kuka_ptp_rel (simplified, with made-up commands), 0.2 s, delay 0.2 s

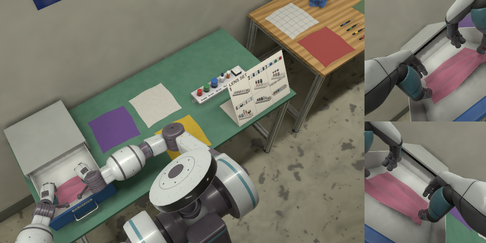R joints 87 3 -86 98 16 -92 83, 652 278 93, 18 0 -98, 98 11 18, 46, tips 21 24 153, 30 91 154, 6 91 155. L joints 71 85 -69 114 45 -31 41, 654 460 93, 19 0 -98, -96 19 -18, 47, tips 21 -24 153, 30 -91 155, 6 -91 155. Torso joints 474. Base. Camera -260 201 1742, 46 -27 -85, -57 -82 -5

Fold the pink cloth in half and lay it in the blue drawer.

R: PTP_REL {A1 1.44, A2 -0.27, A3 3.09, A4 -0.72, A5 4.45, A6 -1.23, A7 -2.29}
R: GRIP(47.0)
L: PTP_REL {A1 3.00, A2 -0.98, A3 1.62, A4 -0.82, A5 6.56, A6 -6.16, A7 -4.62}
L: GRIP(46.2)
